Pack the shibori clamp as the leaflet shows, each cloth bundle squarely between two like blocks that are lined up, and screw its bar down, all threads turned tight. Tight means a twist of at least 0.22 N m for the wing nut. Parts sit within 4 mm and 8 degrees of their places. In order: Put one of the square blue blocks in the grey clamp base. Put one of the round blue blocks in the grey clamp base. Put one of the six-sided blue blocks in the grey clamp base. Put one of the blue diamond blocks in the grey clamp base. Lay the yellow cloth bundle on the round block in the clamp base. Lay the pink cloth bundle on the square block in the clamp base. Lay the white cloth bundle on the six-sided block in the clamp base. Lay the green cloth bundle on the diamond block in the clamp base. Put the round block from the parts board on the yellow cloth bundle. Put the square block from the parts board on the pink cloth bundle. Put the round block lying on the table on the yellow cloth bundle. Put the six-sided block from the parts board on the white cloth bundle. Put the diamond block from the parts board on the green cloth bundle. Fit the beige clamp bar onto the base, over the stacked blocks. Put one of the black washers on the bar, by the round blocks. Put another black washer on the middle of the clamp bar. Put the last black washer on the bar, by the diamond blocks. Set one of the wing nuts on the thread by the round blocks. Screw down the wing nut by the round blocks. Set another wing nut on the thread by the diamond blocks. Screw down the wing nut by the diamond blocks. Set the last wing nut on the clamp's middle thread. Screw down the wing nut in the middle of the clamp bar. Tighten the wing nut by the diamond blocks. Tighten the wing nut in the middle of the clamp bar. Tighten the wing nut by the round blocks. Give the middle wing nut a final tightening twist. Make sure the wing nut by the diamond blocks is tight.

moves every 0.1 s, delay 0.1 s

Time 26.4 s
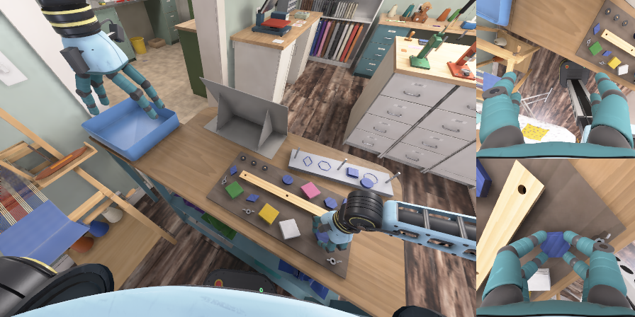C552 R570643287500600500517500402022t519480630i519519630m481518630r481481631e627557245 L439552329500600500600500490112t519566631i519434631m481434631r481566631e391515272

R521483561
R524485570
R526485575e487494538
R526485576t500514495i500477490m500477490r500524489e484495540
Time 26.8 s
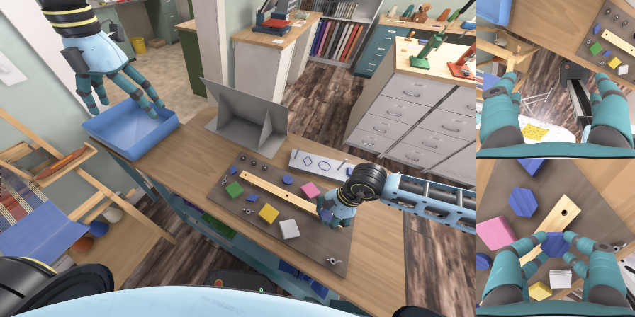C552 R575638301500600499517499402022t519480630i519519630m481519630r481481631e625555252 L439552329500600500600500490112t519566631i519434631m481434631r481566631e391515272

R527484576e481494542
R527484576
R526485576
R525486572501501499500
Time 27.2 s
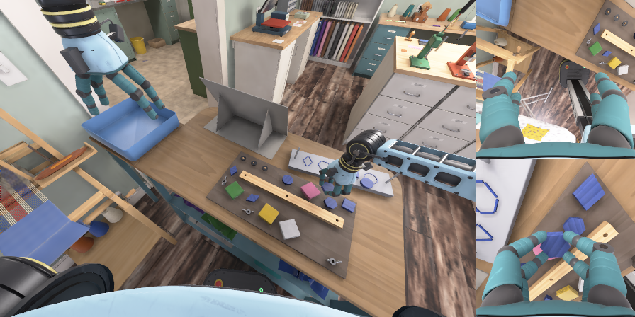C552 R584633328500600499517499402022t519480630i519519630m481518630r481481631e619554264 L439552329500600500600500490112t519566631i519434631m481434631r481566631e391515271

R522487565
R519489555
R516491544
R511494531502500499500
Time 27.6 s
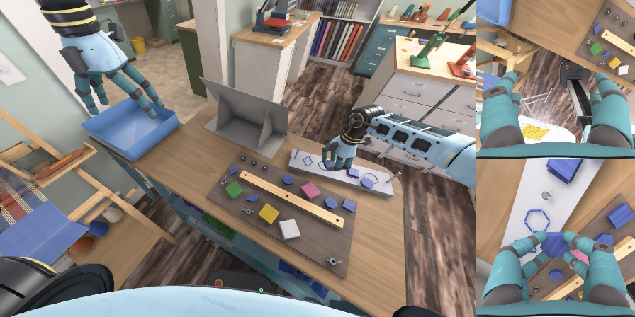C552 R592629350499600498517498401022t519481630i519519630m481518630r481481631e609554278 L439552329500600500600500490112t519566631i519434631m481434631r481566631e391515271

R507496517
hold
Rt499513496i500478490m500478490
hold
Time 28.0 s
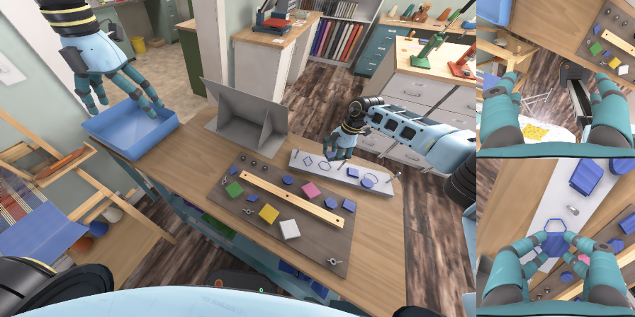C552 R594627358500600499517500401022t519481629i519519630m481518630r481481631e603555283 L439552329500600500600500490112t519566631i519434631m481434631r481566631e391515271

hold
Rt499512496i501478491r501523490
Ri501479491m501479491r501522490
R500502499t499511496i501480492m501480492r501521491 L500502498
R500509499i501480492m501480492r501521491e497509502 L500508498e501508502
R500518499i501480492r501521491e497518502 L500517498e501517502
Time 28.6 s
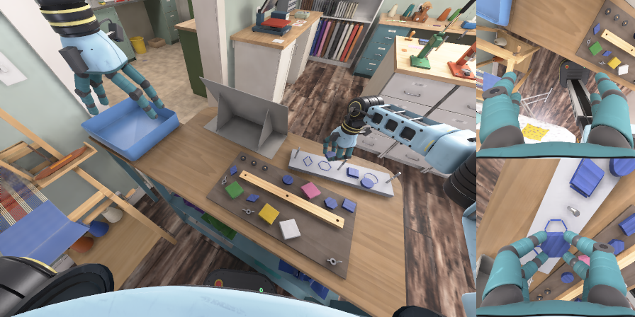C552 R595627358500600500517500401022t519481630i519519630m481518630r481481631e603555283 L439552329500600500600500490112t519566631i519434631m481434631r481566631e391515271

R500525499i501480492m501480492r501521491e498525502 L500525499e501525502
R500525499i501480492m501480492r501521491e499527501 L500526499e501527502
R500520499e499523501 L500521499e501522501
hold
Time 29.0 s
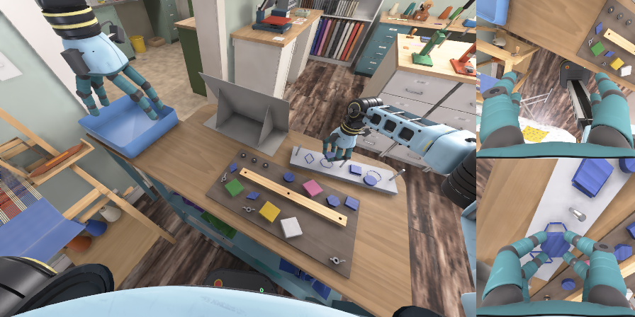C552 R595628358500600500517500401022t519481630i519519630m481518630r481481631e603555284 L439552329500600500600500490112t519566631i519434631m481434631r481566631e391515271

hold
R500501498
hold
hold
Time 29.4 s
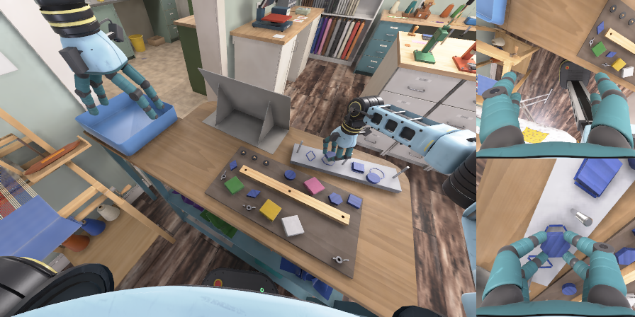C552 R595627358500600500517500401022t518481630i519519630m481518630r481481631e603555283 L439552328500600500600500490112t519566631i519434631m481434631r481566631e391515271

hold
R500505499500501500500 L500500499
R500510498500502500500
R500513498
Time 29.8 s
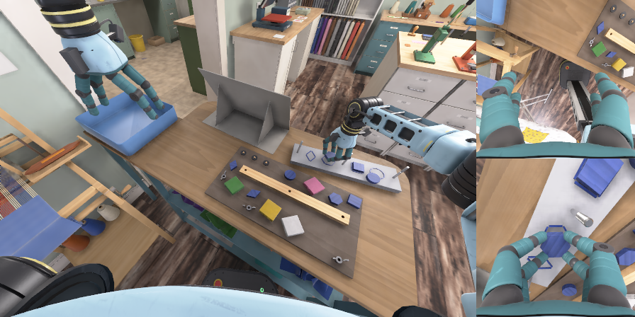C552 R595628358500600500516500401022t518481630i519519630m481518630r481481631e603556284 L439552329500600500600500490112t519566631i519434631m481434631r481566631e391515271

R500512498
R500509499
R500506499t500508498i500485495m500486495r500516494
R500503499t500503499i500495498m500495498r500506498
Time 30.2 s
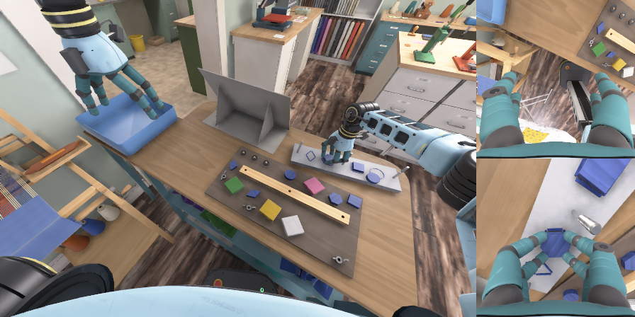C552 R595632358500600500515500401022t518481630i519519630m481518630r481481631e602557284 L439552329500600500600500490112t519566631i519434631m481434631r481566631e391515271

Rt500499500i500501500m500501500r500499500
Rt500497500i500503500m500503500r500497500
Rt500495500i500504500m500505500r500496500
hold
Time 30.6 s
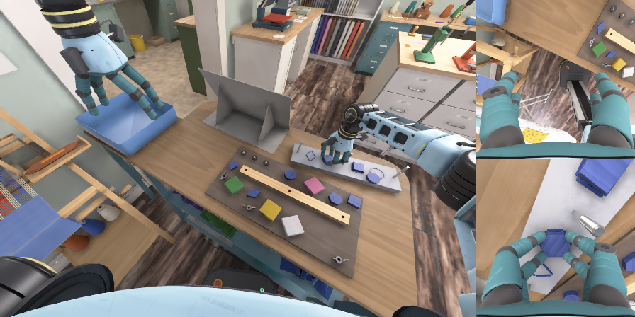C552 R595633358500600500515500401027t519478630i519522631m481520630r481478631e602558284 L439552329500600500600500490112t519566631i519434631m481434631r481566631e391515271

Rr500498500
Ri500502500m500504500r500497500
Rt500499501i500502500
Rt500498501i500502500
Ri500502500
Rm500501500r500499500
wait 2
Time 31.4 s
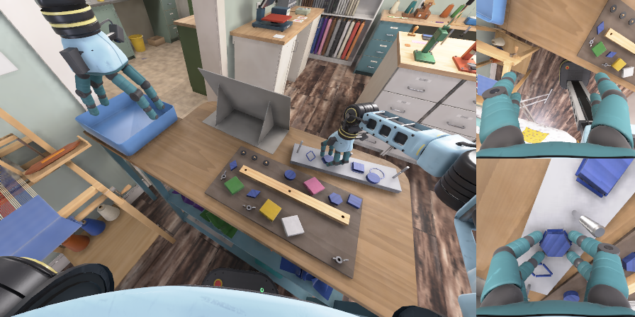C552 R595633358500600500515500401036t519474631i519526631m481526630r481474631e602558284 L439552329500600500600500490112t519566631i519434631m481434631r481566631e391515271

R497489497
R493481495
R479479489
R464485482500499500500t500504500i500496500m500496500r500504500
R447492475500498501500
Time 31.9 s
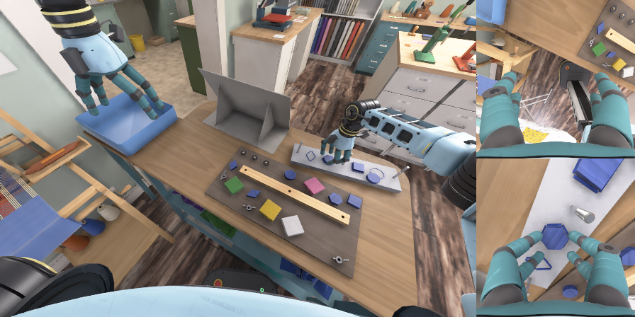C552 R593629357500600500515500401037t519473631i519527631m481526630r481473631e604556283 L439552329500600500600500490112t519566631i519434631m481434631r481566631e391515271

R436497470500497501500t500504500i500496500r500504500
R430499467499496501500t500504500i500496500m500497500r500504500
R427500465499496501500t500502500
R426501464499496501500t500508498i500488497m500488497r500512497e490497509
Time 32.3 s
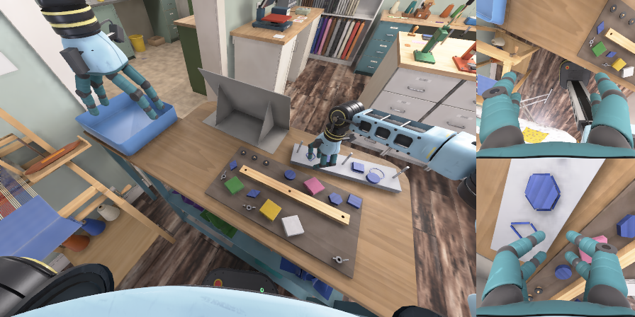C552 R575627349500600501518501402028t519478631i519523631m481523630r481477631e606554281 L439552329500600500600500490112t519566631i519434631m481434631r481566631e391515271

R425502464499496501500t500502499i500497499m500497499r500504499e485496513
R425502464499495501500t500509498i500487496m500488497r500513496e479499517
R425502464499495501500t500497502i500504502m500504502r500496502e475501519
R426502464499496501500
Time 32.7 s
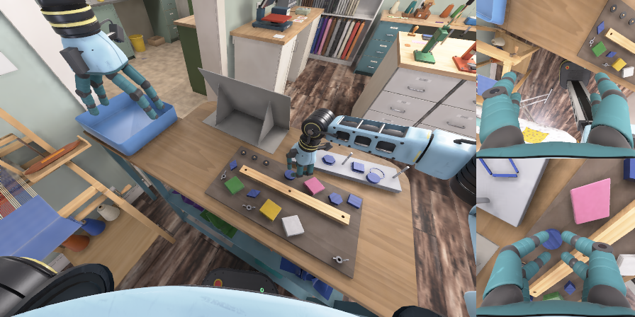C552 R554627339500600500521500402017t519483630i519516629m481516629r481484629e602552284 L439552329500600500600500490112t519566631i519434631m481434631r481566631e391515271

R428503465500496501500
R434503468t500498500r500496501
R442503471500497501500
R453502476
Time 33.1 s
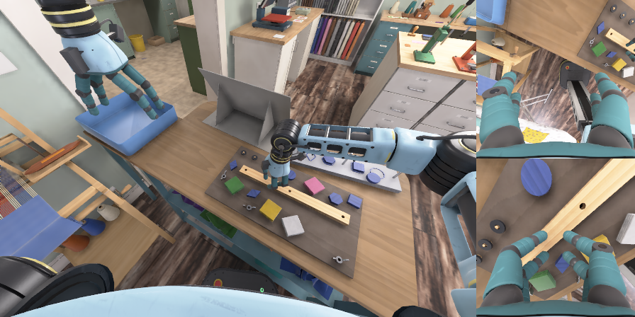C552 R528628327500600500526500404022t519480631i519519631m481519631r481481631e593553291 L439552329500600500600500490112t519566631i519434631m481434631r481566631e391515271

R463502481
R476501487500499500500
R488500493
hold
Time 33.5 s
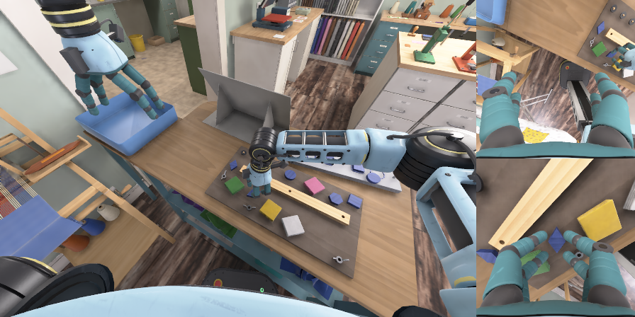C552 R515629321500600500528500404023t519480631i519519631m481520631r481480631e585555294 L439552329500600500600500490112t519566631i519434631m481434631r481566631e392515271

hold
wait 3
R502500499
hold
hold
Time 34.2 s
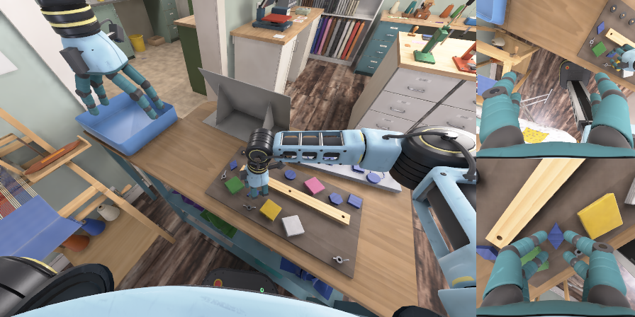C552 R514629320500600500528500404023t519480631i519519631m481520631r481480631e584555295 L439552329500600500600500490112t519566631i519434631m481434631r481566631e392515271

hold
hold
R501507499500500501500
R501514499
R501518499
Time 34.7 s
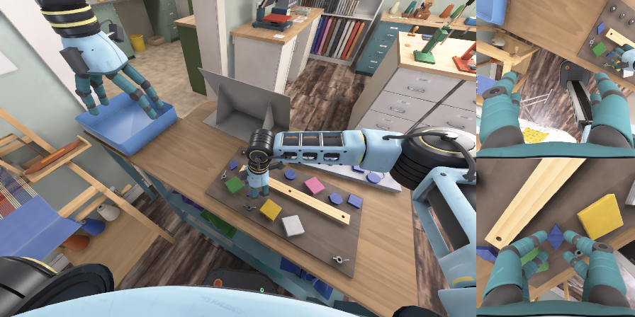C552 R514630320500600500528500404023t519480631i519519631m481520631r481480631e584555295 L439552329500600500600500490112t519566631i519434631m481434631r481566631e392515271

R501518499t500505500i500495500m500495500r500505500
R501514499
R501509498i500495500r500505500
R501505498t500505500i500495500m500495500r500505500
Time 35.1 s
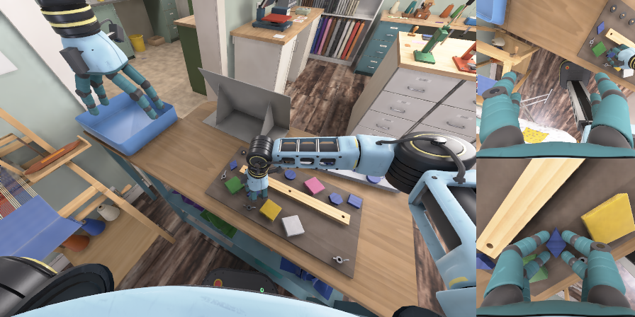C552 R514635320500600500528500404017t519484631i519517631m481517631r481483631e583558294 L439552329500600500600500490112t519566631i519434631m481434631r481566631e391515271

Rt500501500i500499500m500499500r500501500
Rt500505498i500491497m500491497r500509497
Rt500512495i500481491m500481492r500519491
Rt500518491i500472484m500473485r500528484
Ri500474485r500526485
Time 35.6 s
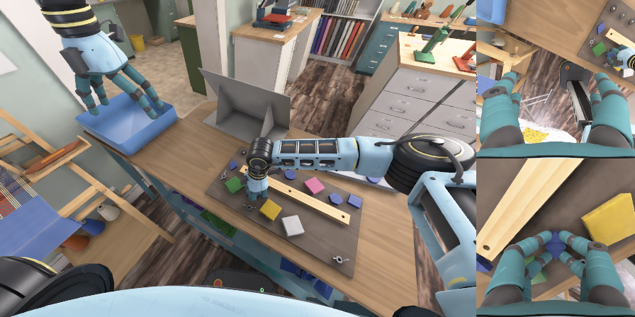C552 R515637320500600500528500404008t519487630i519512631m481513631r481487631e583559294 L439552329500600500600500490112t519566631i519434631m481434631r481566631e392515271

R502493500500499500500
R504483501t499515493
R512476507500496500500
R525474516500492500500
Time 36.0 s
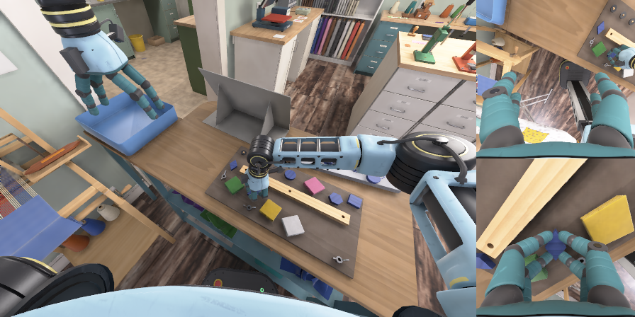C552 R515634320500600500529500404006t519489630i519511630m481512630r481488630e584558294 L439552329500600500600500490112t519566631i519434631m481434631r481566631e392515271

R540476526500487500500
R553478534500481500500
R560479539500477500500
R563480541500473500500
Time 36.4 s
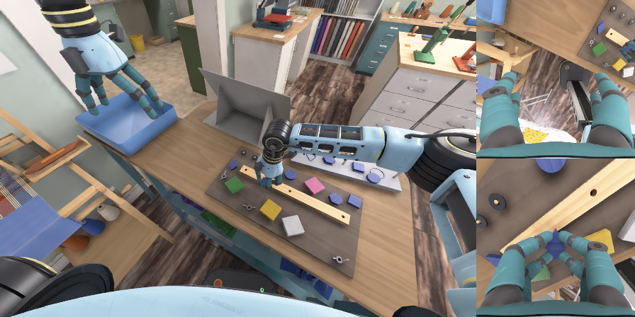C552 R527626329499600500543500410006t519489630i519511630m481512630r481488630e591554292 L439552329500600500600500490112t519566631i519434631m481434631r481566631e392515271

R563480541500472499500
R562480541501471499500
R562480541501471499500
R563480541501470500500
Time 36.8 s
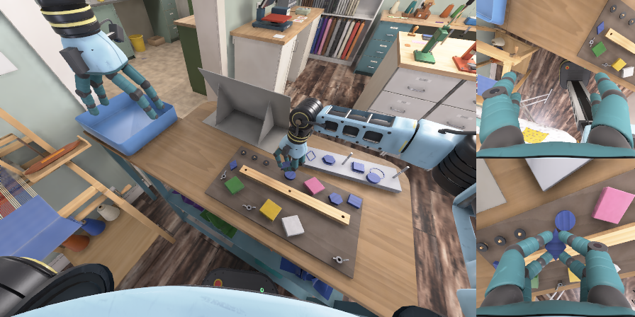C552 R544621341499600499565500424006t519489630i519511630m481512630r481488630e598551288 L439552329500600500600500490112t519566631i519434631m481434631r481566631e391515271

R563483541500471500500
R564491541500473500500
R559504538501477499500
R549520532501482499500
